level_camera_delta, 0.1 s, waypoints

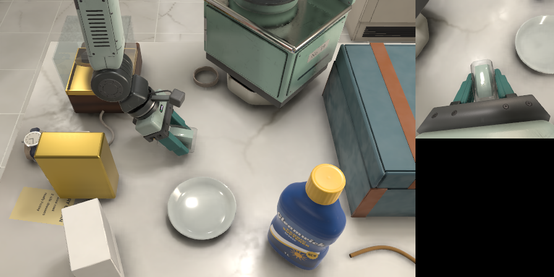R -51 699 510, 55 84 -5, -9 0 -100, 44. Camera 738, 1 81 59, 100 -1 0

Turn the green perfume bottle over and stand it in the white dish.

R503472485501489525490
